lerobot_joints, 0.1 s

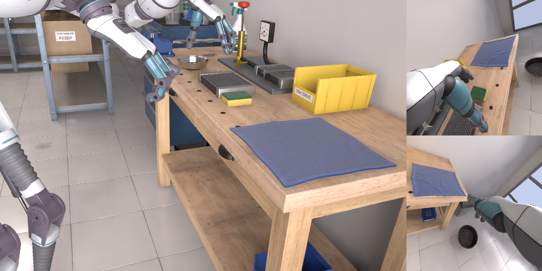R joints 120 40 -99 129 -124 84 -84, 599 -27 1066, -2 3 -100, 100 -3 -2, 0, tips 83 118 99, 33 100 130, 7 105 138. L joints 15 64 24 128 62 -85 25, 545 473 1077, 0 0 -100, -100 0 0, 119, tips 21 14 152, 30 -130 154, 6 -130 154. Torso joints 487. Camera 1034 -640 1324, -37 82 -43, 91 42 3
{"right_j1.pos": 119.6, "right_j2.pos": 39.8, "right_j3.pos": -98.6, "right_j4.pos": 129.3, "right_j5.pos": -123.7, "right_j6.pos": 83.7, "right_j7.pos": -84.4, "right_grip.pos": 0, "right_thumb_x.pos": 83.2, "right_thumb_y.pos": 118.1, "right_thumb_z.pos": 98.6, "right_index_x.pos": 32.7, "right_index_y.pos": 100.5, "right_index_z.pos": 130.0, "right_middle_x.pos": 6.6, "right_middle_y.pos": 105.0, "right_middle_z.pos": 137.5, "left_j1.pos": 15.5, "left_j2.pos": 64.1, "left_j3.pos": 24.3, "left_j4.pos": 128.2, "left_j5.pos": 61.7, "left_j6.pos": -85.0, "left_j7.pos": 24.5, "left_grip.pos": 100, "left_thumb_x.pos": 21.3, "left_thumb_y.pos": 13.5, "left_thumb_z.pos": 151.9, "left_index_x.pos": 29.9, "left_index_y.pos": -129.6, "left_index_z.pos": 153.6, "left_middle_x.pos": 5.8, "left_middle_y.pos": -130.1, "left_middle_z.pos": 154.5, "t1.pos": 487.1}

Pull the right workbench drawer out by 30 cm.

{"right_j1.pos": 115.7, "right_j2.pos": 39.1, "right_j3.pos": -96.8, "right_j4.pos": 127.1, "right_j5.pos": -121.9, "right_j6.pos": 81.7, "right_j7.pos": -77.7, "right_grip.pos": 0, "right_thumb_x.pos": 83.0, "right_thumb_y.pos": 118.1, "right_thumb_z.pos": 98.8, "right_index_x.pos": 32.7, "right_index_y.pos": 101.0, "right_index_z.pos": 130.6, "right_middle_x.pos": 6.5, "right_middle_y.pos": 104.7, "right_middle_z.pos": 137.5, "left_j1.pos": 15.5, "left_j2.pos": 64.1, "left_j3.pos": 24.3, "left_j4.pos": 128.2, "left_j5.pos": 61.8, "left_j6.pos": -85.0, "left_j7.pos": 24.6, "left_grip.pos": 100, "left_thumb_x.pos": 21.3, "left_thumb_y.pos": 13.5, "left_thumb_z.pos": 151.9, "left_index_x.pos": 29.9, "left_index_y.pos": -129.6, "left_index_z.pos": 153.6, "left_middle_x.pos": 5.8, "left_middle_y.pos": -130.1, "left_middle_z.pos": 154.5, "t1.pos": 486.9}
